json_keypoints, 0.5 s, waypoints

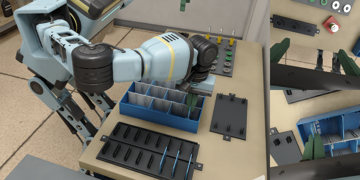R 558 -242 82, -1 0 -100, -100 1 1, 1. L 419 261 245, -1 0 -100, 0 -100 0, 110. Base. Camera 605 -908 631, -27 75 -60, 94 34 0
{"right": {"points": [558.2, -242.2, 201.7, 567.9, -242.3, 81.7, 547.1, -242.1, 81.8]}, "left": {"points": [419.8, 260.2, 365.2, 419.2, 195.5, 245.1, 418.9, 325.5, 245.4]}, "base": [0.0, 0.0, 0.000]}

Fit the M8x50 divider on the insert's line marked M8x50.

{"right": {"points": [558.0, -242.4, 167.8, 567.4, -242.5, 47.8, 547.4, -242.3, 47.9]}, "left": {"points": [420.2, 260.1, 365.1, 419.6, 195.4, 244.9, 419.3, 325.4, 245.3]}, "base": [0.2, 0.0, 0.000]}
